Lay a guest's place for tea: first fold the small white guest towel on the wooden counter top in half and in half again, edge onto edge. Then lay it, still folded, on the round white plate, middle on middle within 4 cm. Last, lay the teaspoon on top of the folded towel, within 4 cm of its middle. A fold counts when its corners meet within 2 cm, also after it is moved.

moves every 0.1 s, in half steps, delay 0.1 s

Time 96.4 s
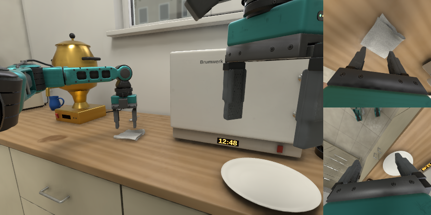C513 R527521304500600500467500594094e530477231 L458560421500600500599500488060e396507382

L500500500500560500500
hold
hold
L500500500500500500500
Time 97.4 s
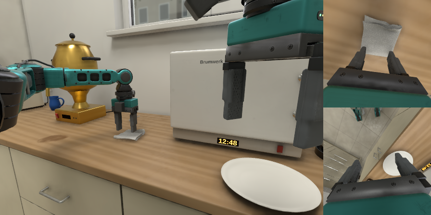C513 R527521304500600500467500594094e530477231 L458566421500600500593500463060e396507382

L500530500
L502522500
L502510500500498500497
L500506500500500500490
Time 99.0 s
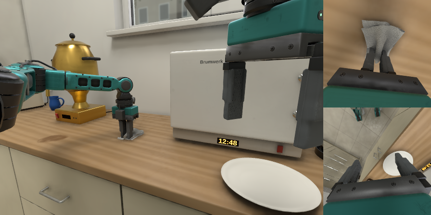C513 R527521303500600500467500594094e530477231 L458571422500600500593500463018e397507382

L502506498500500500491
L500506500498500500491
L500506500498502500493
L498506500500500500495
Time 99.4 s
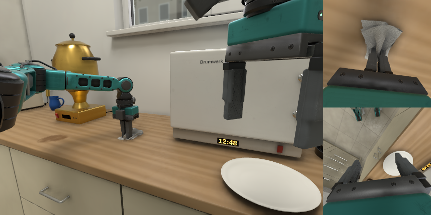C513 R527521303500600500467500594094e530477231 L458571422500600500593500463009e397507382

hold
hold
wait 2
L498506500500500500490
hold
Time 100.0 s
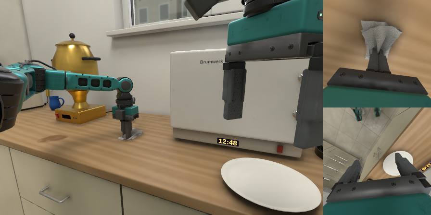C513 R527521304500600500467500594094e530477231 L458571422500600500593500463004e397507382

hold
L498502500
L498492500
L500478500
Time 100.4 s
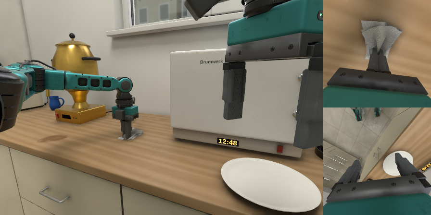C513 R527521304500600500467500594094e530477231 L458571422500600500593500463004e396507382

L500462500
L500456500
L500458500
L500468500
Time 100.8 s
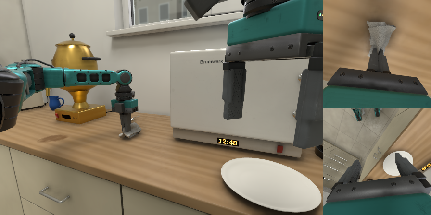C513 R527521304500600500467500594094e530477231 L458562421500600500593500463004e396506382

hold
hold
hold
L500500500
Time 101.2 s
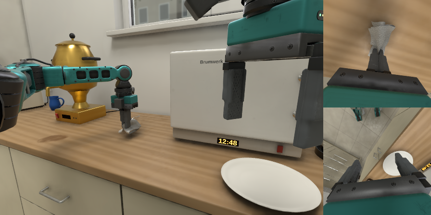C513 R527521304500600500467500594094e530477231 L458560421500600500593500463004e396506382

hold
hold
hold
hold
L509480491
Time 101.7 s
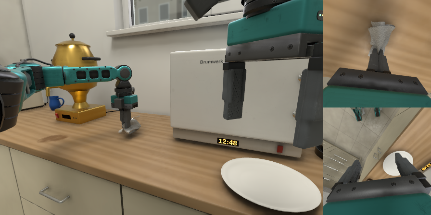C513 R527521304500600500467500594094e530477231 L458560421500600500593500463004e396506382

L519460476
L532462456500498502500
L544476441500494502500
L550488434500486500500
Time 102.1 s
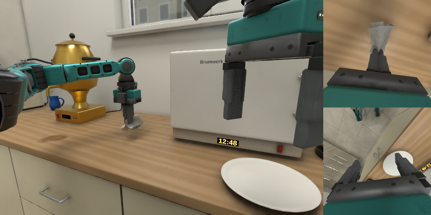C513 R527521304500600500467500594094e530477231 L465553413500600500594500465004e398507383

L551494432498482500500
L551496432498480500500
L551498430500478500500
L551500430500478500500
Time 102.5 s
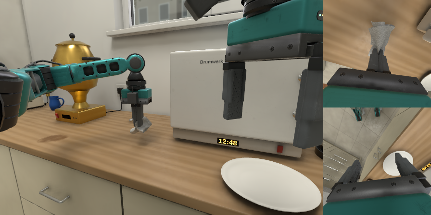C513 R527521304500600500467500594094e530477231 L476552398500600500598500480004e405509385

L551500432498480500500
L552500434498480500500
Re500498500 L554500434500478500500e555506511
L556498436500478498500e559502509
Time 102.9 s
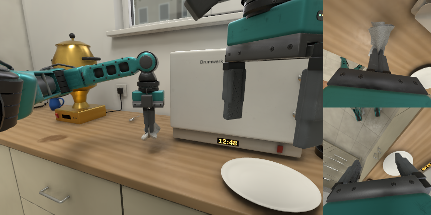C513 R527521304500600500467500594094e530476231 L488552383499600500600501495004e416511388

L558498439500478498500e568506506
L560502441498480500500
L563500443500480500500
L565500448500478500500
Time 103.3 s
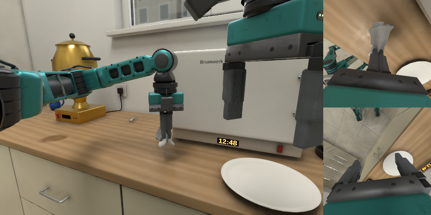C513 R527521304500600500467500594094e530476231 L501552370500600500599500511004e432513389

L567500448500478500500
L571500450500480500500
L572498454500480500500
L574498457500478498500
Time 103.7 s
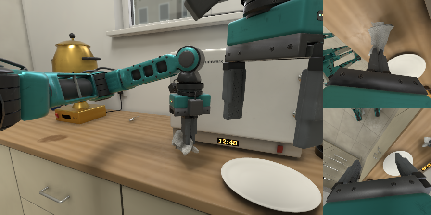C513 R527521304500600500467500594094e530476231 L517551359499600500596501527004e451514386

L574500459500478498500
L573500461500480500500
L575500461500480500500
L575500461500480498500
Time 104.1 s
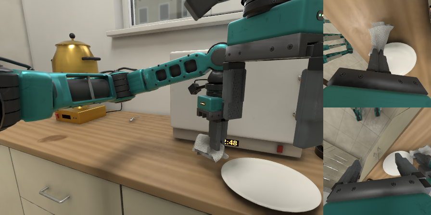C513 R527521304500600500467500594094e530476231 L534551350499600500591501542004e468515379

L575502461500480498500e566490454
L575504461500478498500
L573506461500480498500
L565510466500484500500
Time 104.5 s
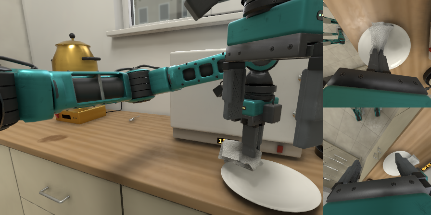C513 R527521304500600500467500594094e530476231 L550552342500600500583500555004e483513367

L554514472500490500500
L532518484
L513518494500498498500
L502512500
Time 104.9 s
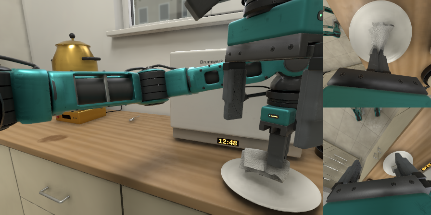C513 R527521304500600500467500594094e530476231 L558556338500600500581500559004e489514360

hold
L500500500
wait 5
L500512498
L498524498
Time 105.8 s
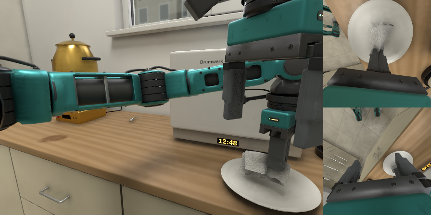C513 R527521304500600500467500594094e530476231 L558556338500600500581500559004e489514360

L500526498
L502520502
L505518505
L509516507
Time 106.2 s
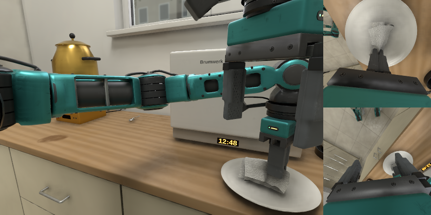C513 R527521304500600500467500594094e530476231 L558562338500600500581500559004e489517360

L509516505
L507518505
L506520503
L504520502
